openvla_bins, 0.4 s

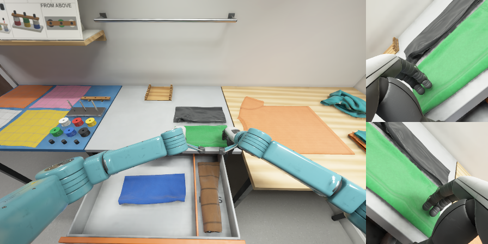R 192 102 625, 0 63 78, 1 -78 63, 58, tips 15 11 124, 21 83 125, 4 83 125. L -10 97 630, 0 63 78, -1 78 -63, 58, tips 15 -10 124, 22 -83 125, 4 -83 125. Base. Head 0 45. Camera 1292, 0 -71 -71

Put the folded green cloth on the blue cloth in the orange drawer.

128 129 130 128 128 128 154 128 128 128 128 128 128 128 128 128 128 129 129 128 128 128 153 128 128 128 128 128 128 128 128 128 128 128 128 128 128
